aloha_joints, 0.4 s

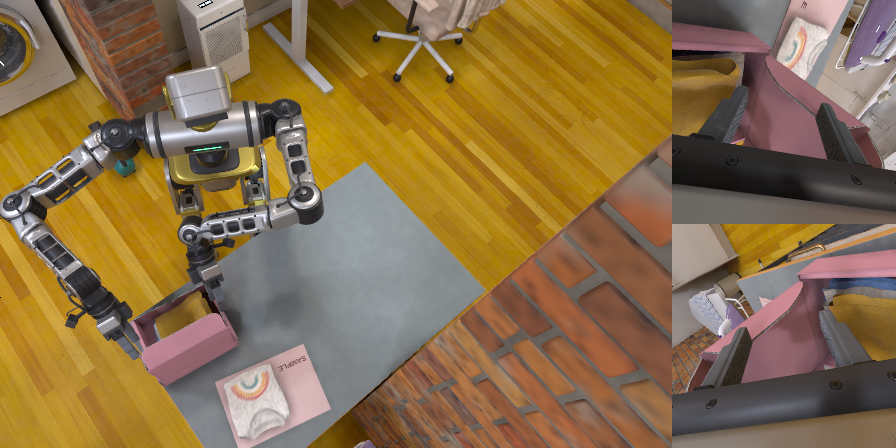R joints 76 61 -70 100 77 -55 -67, 575 -249 196, 63 33 -71, -70 -15 -69, 70. L joints 100 4 -97 98 55 -94 26, 498 -33 196, 69 14 -71, 64 33 69, 70. Torso joints 436. Base. Camera 922 80 1546, -39 16 -90, 21 97 8
[1.739, 0.075, -1.692, 1.702, 0.962, -1.643, 0.453, 0.63, 1.331, 1.069, -1.214, 1.749, 1.339, -0.960, -1.174, 0.63, 0.436, 0.000, 0.000, 0.000]

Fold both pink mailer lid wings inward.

[1.730, 0.079, -1.700, 1.695, 0.950, -1.628, 0.447, 0.63, 1.324, 1.057, -1.217, 1.734, 1.332, -0.950, -1.180, 0.63, 0.436, 0.000, 0.000, 0.000]
